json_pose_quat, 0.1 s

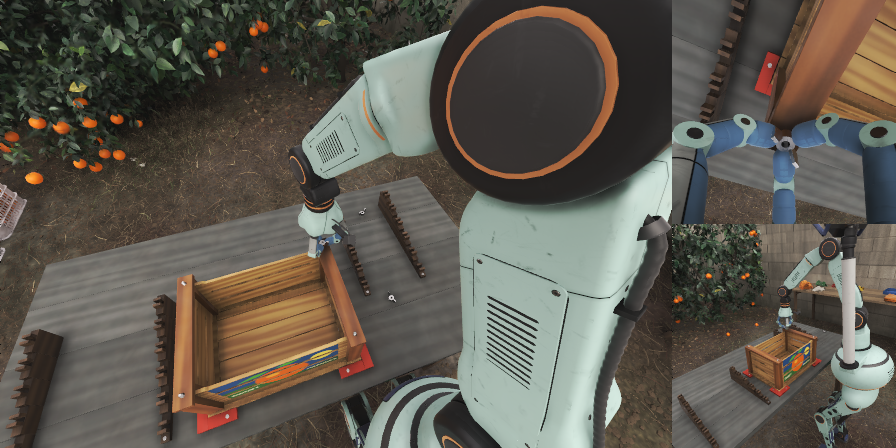R 394 103 185, 0 0 -100, 12 99 0, 13, tips 0 -13 134, 13 8 133, -12 7 133. Base. Head -18 52. Camera 44 185 721, 59 -20 -79, -32 -95 0
{"arm": {"position": [0.394, 0.103, 0.185], "rotation": [0.001, 0.061, 0.998, -0.001], "gripper": 0.013, "thumb": [0.000, -0.013, 0.134], "index": [0.013, 0.008, 0.133], "middle": [-0.012, 0.007, 0.133]}, "base": [0.000, 0.000, 0.000], "head": [-0.322, 0.905]}

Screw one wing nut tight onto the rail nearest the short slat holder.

{"arm": {"position": [0.394, 0.104, 0.184], "rotation": [0.001, 0.299, 0.954, -0.002], "gripper": 0.000, "thumb": [0.000, -0.008, 0.132], "index": [0.010, 0.006, 0.131], "middle": [-0.009, 0.006, 0.131]}, "head": [-0.321, 0.905]}
